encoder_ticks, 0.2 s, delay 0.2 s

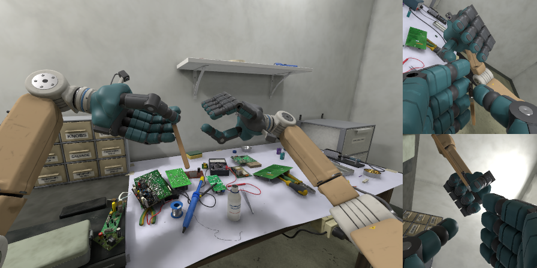R joints 65 60 72 144 -81 -70, 648 -248 337, 7 99 11, -29 -9 95, 34, tips 0 -32 180, 43 28 184, 14 28 184, -14 28 184, -43 28 184. L joints 95 18 65 98 -94 91, 628 -116 343, -22 -94 -27, -79 1 62, 2, tips 0 18 180, 43 -10 183, 14 -10 183, -14 -10 183, -43 -10 183. Torso joints 162. Head -22 13. Camera 202 -37 406, 90 -36 -23, -37 -93 0
2785,2727,2865,3690,1121,1250,34,0,-32,180,43,28,184,14,28,184,-14,28,184,-43,28,184,3128,2251,2788,3161,976,3088,2,0,18,180,43,-10,183,14,-10,183,-14,-10,183,-43,-10,183,162,1800,2192

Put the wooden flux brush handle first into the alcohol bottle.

2898,2756,2610,3631,945,1216,34,0,-32,180,43,28,184,14,28,184,-14,28,184,-43,28,184,3151,2161,2767,3060,999,2888,0,0,12,178,43,-8,182,14,-8,182,-14,-7,182,-43,-8,182,162,1800,2192
